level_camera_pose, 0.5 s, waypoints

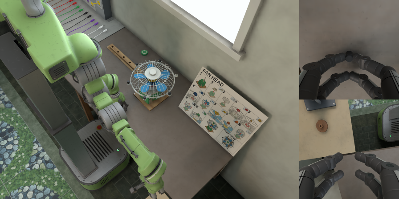R 10 1082 263, 0 100 0, -55 0 84, 20, tips 19 -18 146, 18 18 147, -18 19 147, -18 -18 147. L -170 1329 759, 13 98 -14, 75 0 66, 9, tips 19 12 146, 18 -13 146, -18 -5 143, -18 7 143. Base. Camera 1350, 0 84 54, 100 0 0
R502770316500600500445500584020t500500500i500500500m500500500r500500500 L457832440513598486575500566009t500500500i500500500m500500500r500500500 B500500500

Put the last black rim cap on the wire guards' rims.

Rt500501500m500499499r500500499 L457824441512598486575500566000t500487495i500519491m500511495r500488495
